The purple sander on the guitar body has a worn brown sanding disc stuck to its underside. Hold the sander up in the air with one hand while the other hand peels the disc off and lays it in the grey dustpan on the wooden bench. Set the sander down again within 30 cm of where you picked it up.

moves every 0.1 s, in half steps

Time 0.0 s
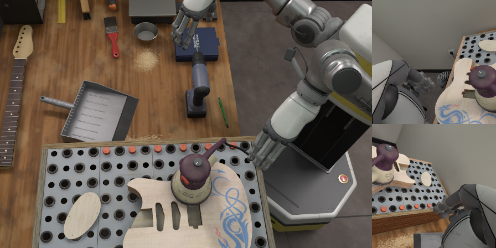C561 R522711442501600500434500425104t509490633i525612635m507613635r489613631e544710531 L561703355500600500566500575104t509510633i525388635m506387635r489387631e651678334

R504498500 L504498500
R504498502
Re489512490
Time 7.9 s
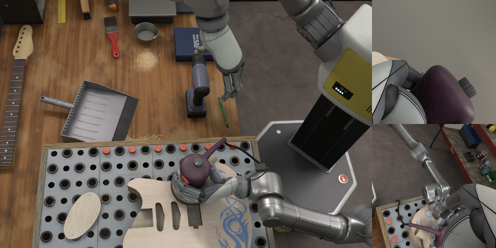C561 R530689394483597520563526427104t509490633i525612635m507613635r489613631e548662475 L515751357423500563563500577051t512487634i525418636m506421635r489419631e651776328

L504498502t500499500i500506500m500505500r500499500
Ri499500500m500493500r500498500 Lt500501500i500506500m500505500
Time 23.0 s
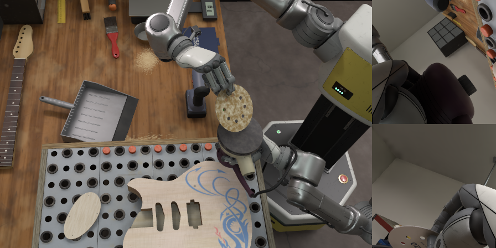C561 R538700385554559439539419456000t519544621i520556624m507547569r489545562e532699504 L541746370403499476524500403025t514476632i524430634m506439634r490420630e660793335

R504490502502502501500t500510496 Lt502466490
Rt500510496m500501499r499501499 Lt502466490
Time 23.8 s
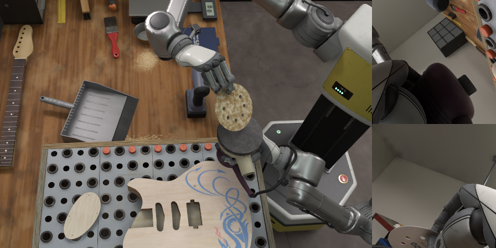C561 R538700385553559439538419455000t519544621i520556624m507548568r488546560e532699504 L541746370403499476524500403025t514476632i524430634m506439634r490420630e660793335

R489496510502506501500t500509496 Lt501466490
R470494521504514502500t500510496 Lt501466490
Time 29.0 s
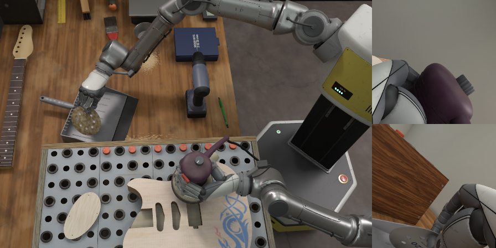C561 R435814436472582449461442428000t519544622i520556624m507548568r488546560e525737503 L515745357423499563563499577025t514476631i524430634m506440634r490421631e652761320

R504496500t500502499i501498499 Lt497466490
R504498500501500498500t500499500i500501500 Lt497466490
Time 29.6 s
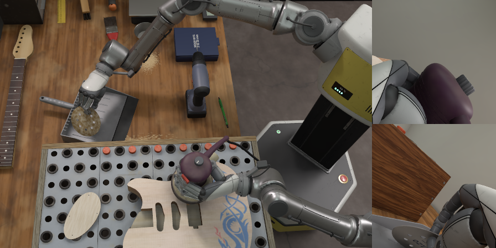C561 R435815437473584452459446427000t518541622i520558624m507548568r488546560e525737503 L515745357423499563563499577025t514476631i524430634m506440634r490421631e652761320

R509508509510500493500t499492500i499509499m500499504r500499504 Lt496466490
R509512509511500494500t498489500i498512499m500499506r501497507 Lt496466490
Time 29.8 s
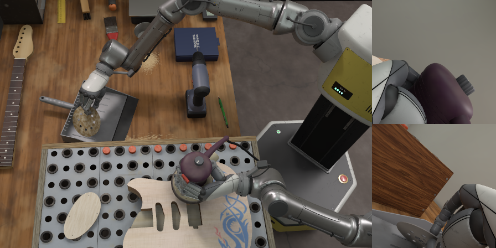C561 R436817438476586456458449425002t517537622i519564623m507547570r488546562e525736503 L515745357423499563563499577025t514476631i524430634m506440634r490421631e652761320

R509516509511500494500t498488500i498512500m500500506r501497507 Lt496466490
R510520507512500492500t498490500i498510500m500500507r500499506 Lt496466490
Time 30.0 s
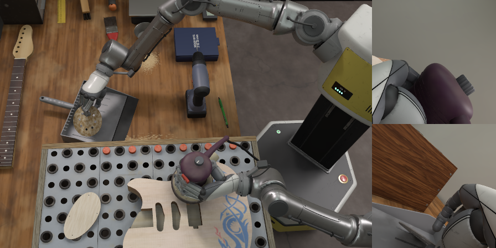C561 R436820439478589459457454423014t516529622i518571623m507547574r489543567e525736503 L515745357423499563563499577025t514476631i524430634m506440634r490421631e652761320

R509522509514500493500t499494500m500500506r500500504 Lt496466490
R508522506514500493500t500498500r500500503 Lt495466490
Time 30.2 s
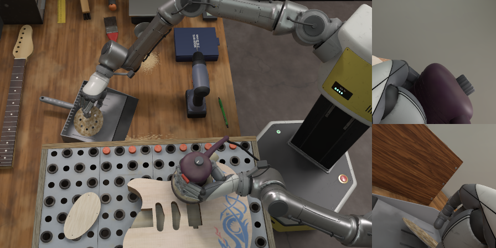C561 R437823440480591464456459420020t516525622i517575623m507547579r489544570e525736502 L515745357423499563563499577025t514476631i524430634m506440634r490421631e652761320

R506522505514500493500m500500502r500500502 Lt495466490
R505522503512500492500 Lt495466490
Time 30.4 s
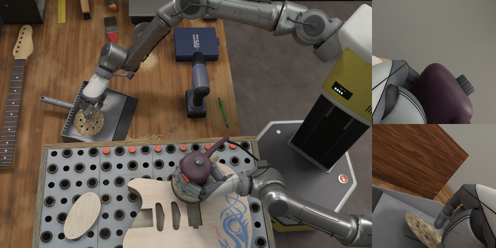C561 R437826440483593469455465418020t516526622i517576623m507547579r489543571e524737500 L515745357423499563563499577025t514476631i524430634m506440634r490421631e652761320

R508516506509500495500m500500501 Lt495466490
R511510514508500497500e496502485 Lt495466490
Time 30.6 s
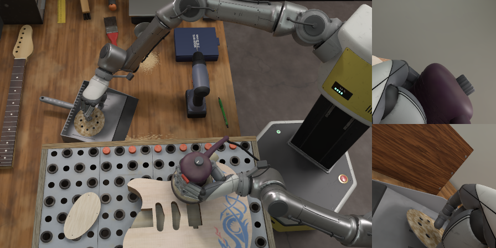C561 R437828441485595472454468417019t516526622i517576623m507547580r489544571e524738498 L515745357423499563563499577025t514476631i524430634m506440634r490421631e652761320

R518504524 Lt495466490
R520496527 Lt495466490
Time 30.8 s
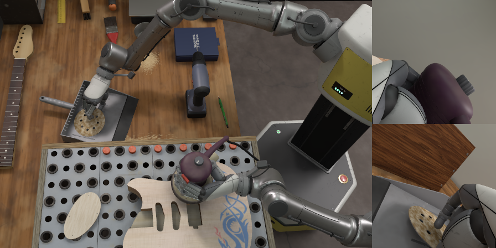C561 R439829443485595473454469417019t516526622i517576623m507547580r489544571e524736499 L515745357423499563563499577025t514476631i524430634m506440634r490421631e652761320

R522494532 Lt495466490
R520488529 Lt495466490
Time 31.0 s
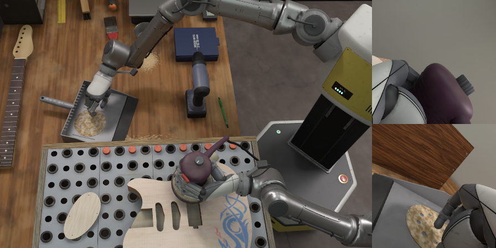C561 R441828447485595473454469417019t516526622i517576623m507547580r489544571e525735502 L515745357423499563563499577025t514476631i524430634m506440634r490421631e652761320

R515470520 Lt495466490
R512452512 L504496502t494466490
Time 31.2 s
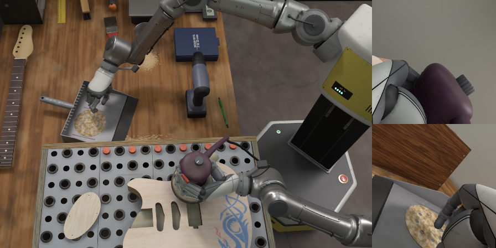C561 R442825449485595473454469417019t516526622i517576623m507547580r489544571e526732505 L515745357423499563563499577025t514476631i524430634m506440634r490421631e652761320

R508428506 L505506503t494466490e495510506
R507412503 L505516504497500497500t494466490e498520510
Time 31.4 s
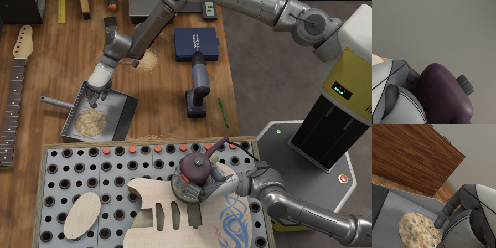C561 R442817449485595473454469417019t516526622i517576623m507547580r489544571e527727508 L515748357423500563563499577025t514476631i524430634m506440634r490421631e652763320

R504400500 L505518503t494466490e498518510
R503394499 L505510503t494466490i499520494e497510507
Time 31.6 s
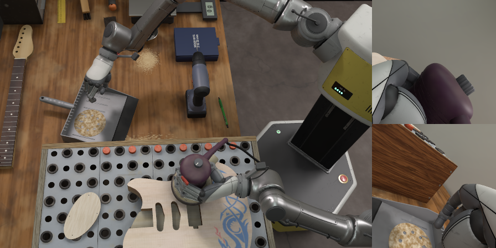C561 R442806449485595473454469417019t516526622i517576623m507547580r489544571e529721511 L515750357423500563563500577025t514476631i524430634m506440634r490421631e652766322

R504394500 L505508503t494466490e496504505
R504400500 L504500502t494466490e494498504
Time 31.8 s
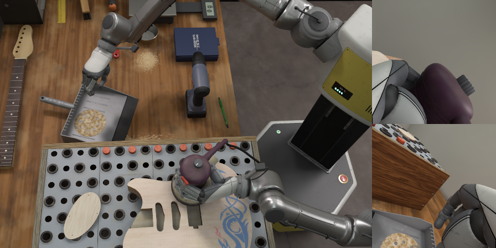C561 R442795449484595474454469417019t516526622i517576623m507547580r489544571e531715513 L515751358423500563563500577025t514476631i524431634m506440634r490421631e652768322

R502418501e508482510 Lt494466490e496494500
R502444501e504496506 Lt494466490e496490498
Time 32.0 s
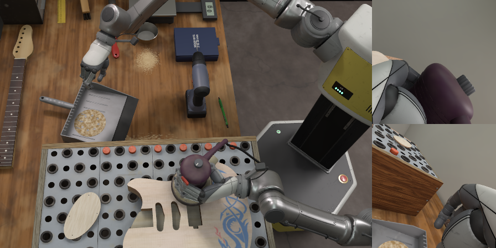C561 R442788449484595474454469417019t516526622i517576623m507547580r489544571e533712516 L515751358423500563563500577025t514476631i525431634m506440634r490420631e652769323

R503474499e498502499 Lt494466490e495488497
R503488499 L504496502t494466490e496488498
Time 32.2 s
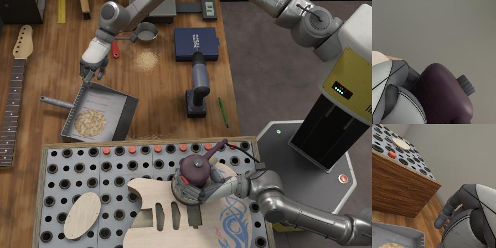C561 R442786449485595473454469417019t516526622i517576623m507547580r489544571e534712517 L515751358422501563563500578025t514476631i525431634m506440634r490420631e652769323

Lt494466490e496490498
Lt494466490e497488497
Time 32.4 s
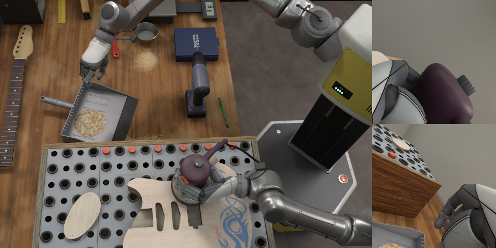C561 R442786449485595473454469417019t516526622i517576623m507547580r489544571e533712517 L515751358422501563563500578025t514476631i525431634m507440634r490420631e652769323

Lt494466490r499507498
L504496500t493466490
Lt493466490
L504494500t493466490r499506499
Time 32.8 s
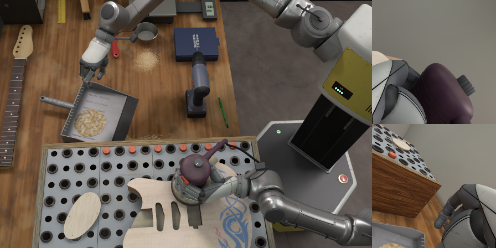C561 R442786449485595473454469417019t516526622i517576623m507547580r489544571e533712517 L515751358422501563563500578025t514476631i525431634m507440634r490421630e652769323

Lt493466490
Lt493466490
L504494502t493466490
L504498502500500500500t496476495i498514497m500506498r500504499
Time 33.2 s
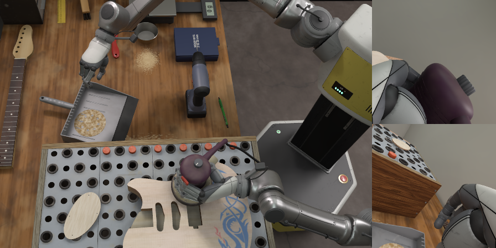C561 R442786449485595473454469417019t516526622i517576623m507547580r489544571e533712517 L515751358422501563563500578025t514476631i525431634m507440634r490421630e652769323

Lt498493499i500504499m500502499r500501500
L504500500t500500499i500501500m500500499r500499500
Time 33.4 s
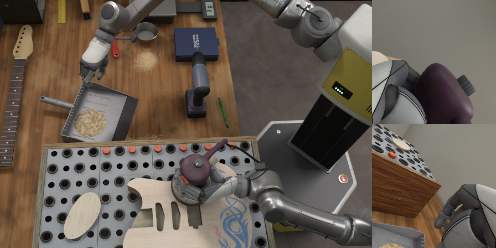C561 R442786449485595473454469417019t516526622i517576623m507547580r489544571e533712517 L515751358422500563563500578027t514478632i524429634m507439634r490420630e652769323

Lt500499500i500500499m500499500
Lt500499500r500499500
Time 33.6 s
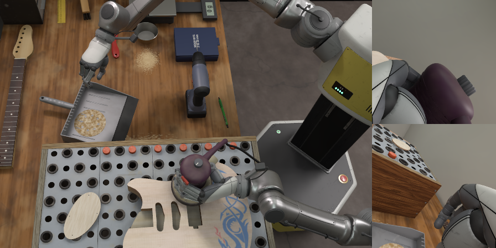C561 R442786449485595473454469417019t516526622i517576623m507547580r489544571e533712516 L515751358422500563563500578030t514479631i525428634m507438634r490419631e652769323

Lt500499500i500500499m500499500r500499500
Lt500501500i500498501m500497500r500496500
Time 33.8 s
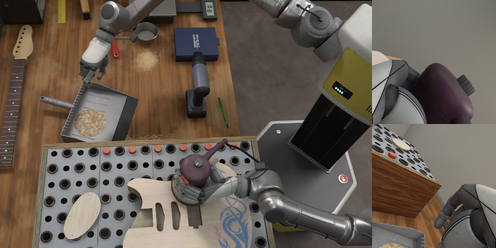C561 R442786449485595473454469417019t516526622i517576623m507547580r489544571e533712516 L515751358423501563563500577031t514480632i524428634m507437634r490418631e652769323

R503496499 Lt499507501i500491501m500489500r499492500
Lt498513502i500485501m500483500r498487500
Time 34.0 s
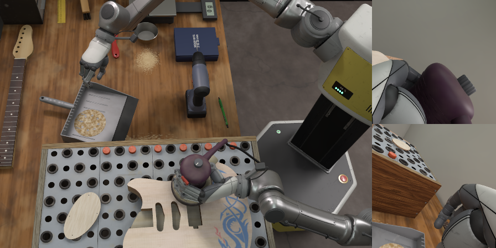C561 R442786449485595473454469417019t516526622i517576623m507547580r489544571e533712516 L515751358422501563563500578036t514481632i525425635m507434634r490415631e652769323

Lt497514502i500484501m500482501r499488501
Lt498512501i500487501m500480501r499490501
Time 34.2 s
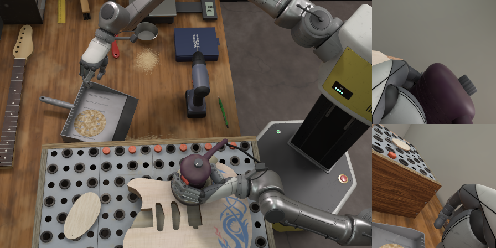C561 R442786449485595473454469417019t516526622i517576623m507547580r489544571e533712516 L516751358422501563563500578058t512491634i525413635m507421635r489406631e652769323

Lt498510500i500490500m500482500r500491500
Lt498509500i500490500m500484500r500490500
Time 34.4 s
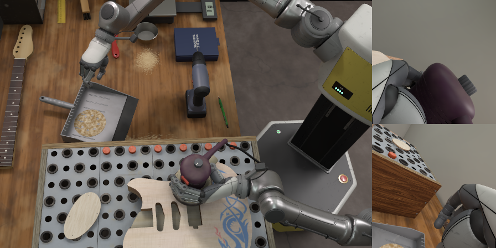C561 R442786449485595473454469417019t516526622i517576623m507547580r489544571e533712516 L516751358422501563563500578074t511498634i525407636m507409635r489400632e652769323

Lt498510500i500490500m500488500r500489500
Lt499509499i500489500m500489500r500491500
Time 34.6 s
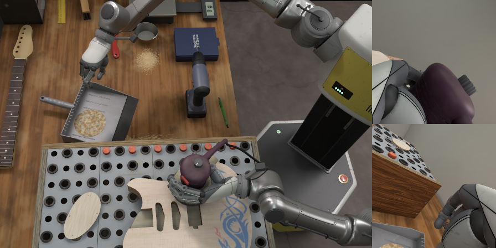C561 R442786449485595473454469417019t516526622i517576623m507547580r489544571e533712516 L516751358422501563563500578089t510505634i525400636m507400635r489393632e652769323

Li500493500m500489500r500494500
Li500494500m500491500
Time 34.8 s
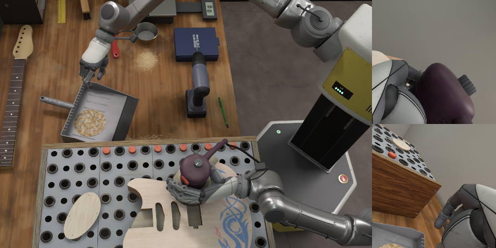C561 R442786449485595473454469417019t516526622i517576623m507547580r489544571e533712516 L516751358422501563563500578100t509509633i525393636m507393635r489388632e652769323

Li500495499
Li500496499
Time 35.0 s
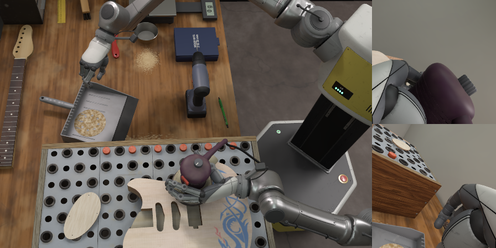C561 R442786449485595473454469417019t516526622i517576623m507547580r489544571e533712516 L516751358422501563563500578104t509510633i525389635m507388635r489387632e652769323

hold
hold
hold
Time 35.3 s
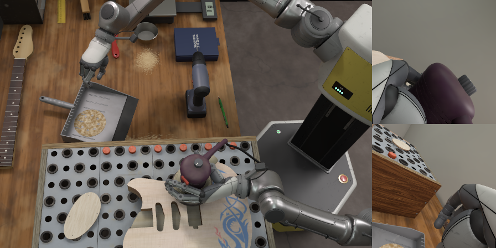C561 R442786449485595473454469417019t516526622i517576623m507547580r489544571e533712516 L516751358422501563563500578104t509510633i525390636m507388635r489387632e652769323

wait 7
L504496500
hold
hold
hold
hold
L504496500
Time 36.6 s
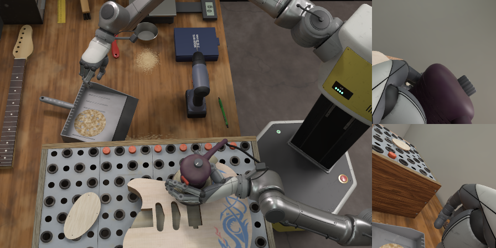C561 R442786449485595473454469417019t516526622i517576623m507547580r489544571e533712516 L516751358422501563563500578104t509510633i525390635m507388635r489387632e652769323

L508496497
L515496492
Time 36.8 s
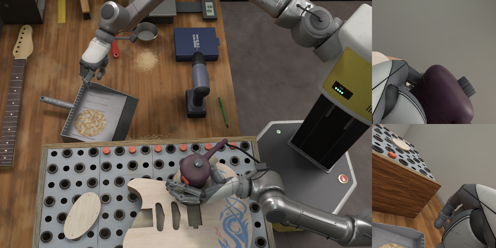C561 R442786449485595473454469417019t516526622i517576623m507547580r489544571e533712516 L516751357422501563563500578104t509510633i525390635m507388635r489387632e653768322

L524498482
L533496476
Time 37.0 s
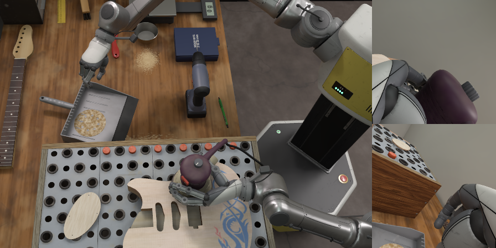C561 R442786449485595473454469417019t516526622i517576623m507547580r489544571e533712516 L519751355422501563563500578104t509510633i525389635m507388635r489387632e655768321

L543494469
L552494460
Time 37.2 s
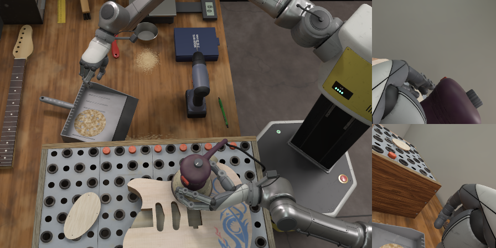C561 R442786449485595473454469417019t516526622i517576623m507547580r489544571e533712516 L524750351422501563563500578104t509510633i525389635m507388635r489387632e659768318

L559494454
L564492453
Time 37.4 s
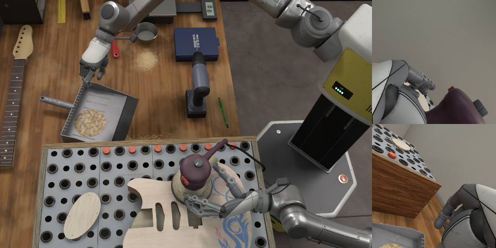C561 R442786449485595473454469417019t516526622i517576623m507547580r489544571e533712516 L530750346422501563563500578104t509510633i525389635m507388635r489387632e665767314

L565492451
L561494454
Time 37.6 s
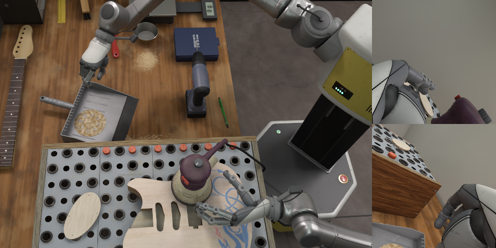C561 R442786449485595473454469417019t516526622i517576623m507547580r489544571e533712516 L536749340422501563563500578104t509510633i525389635m507388635r489387632e673765310

L547496465
L529496480
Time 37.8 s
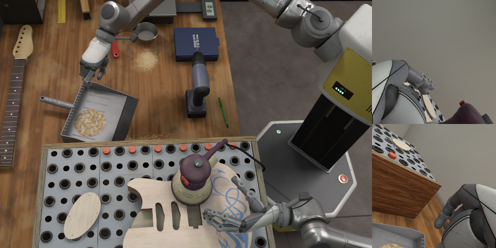C561 R442786449485595473454469417019t516526622i517576623m507547580r489544571e533712516 L541749337422501563563500578104t509510633i525389635m507388635r489387632e678762307

L513498491
hold
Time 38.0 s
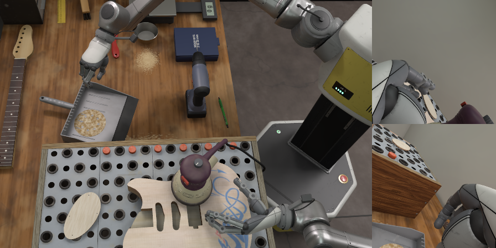C561 R442786449485595473454469417019t516526622i517576623m507547580r489544571e533712516 L541749336422501563563500578104t509510633i525389635m507388635r489387632e680761306

hold
hold
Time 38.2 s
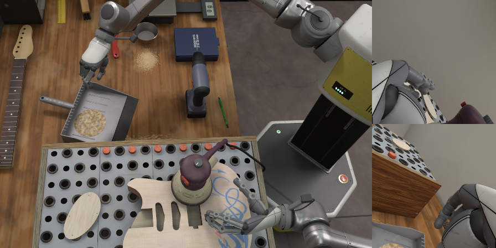C561 R442786449485595473454469417019t516526622i517576623m507547580r489544571e533712516 L541749336422501563563500578104t509510633i525389635m507388635r489387632e680761306

hold
hold
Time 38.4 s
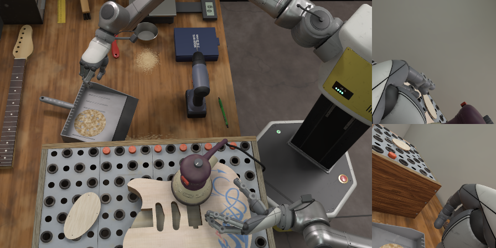C561 R442786449485595473454469417019t516526622i517576623m507547580r489544571e533712516 L541749336422501563563500578104t509510633i525389635m507388635r489387632e680761306

hold
L504498502
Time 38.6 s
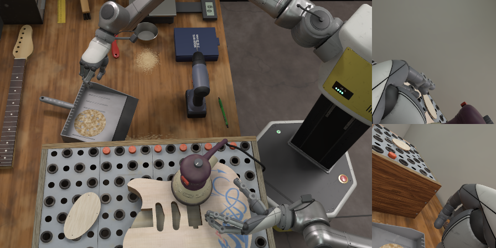C561 R442786449485595473454469417019t516526622i517576623m507547580r489544571e533712516 L541749336422501563563500578104t509510633i525389635m507388635r489387632e680761306

hold
hold
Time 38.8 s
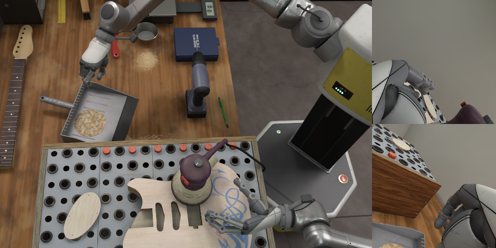C561 R442786449485595473454469417019t516526622i517576623m507547580r489544571e533712516 L541749336422501563563500578104t509510633i525389635m507388635r489387632e680761306

done
